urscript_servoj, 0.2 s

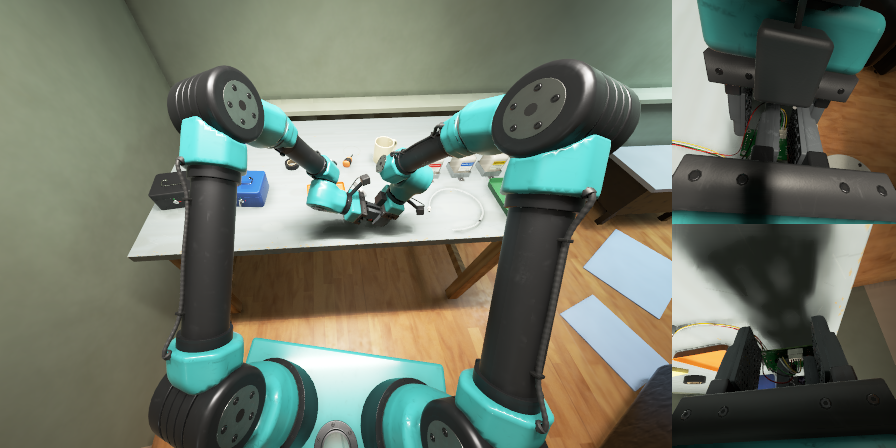R joints -14 44 107 10 32 -93, 565 -65 57, -7 41 -91, -99 -17 0, 49. L joints -9 49 106 84 41 33, 555 -52 85, 15 -89 -43, -99 -17 0, 11. Camera 43 10 692, 59 8 -80, 13 -99 0
servoj([-0.2499, 0.7726, 1.8700, 0.1679, 0.5575, -1.6233]) # right
rq_move(123) # right
servoj([-0.1602, 0.8563, 1.8440, 1.4639, 0.7189, 0.5693]) # left
rq_move(225) # left

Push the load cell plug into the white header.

servoj([-0.2476, 0.7668, 1.8656, 0.1750, 0.5689, -1.6305]) # right
rq_move(148) # right
servoj([-0.1539, 0.8624, 1.8469, 1.4612, 0.7140, 0.5621]) # left
rq_move(240) # left
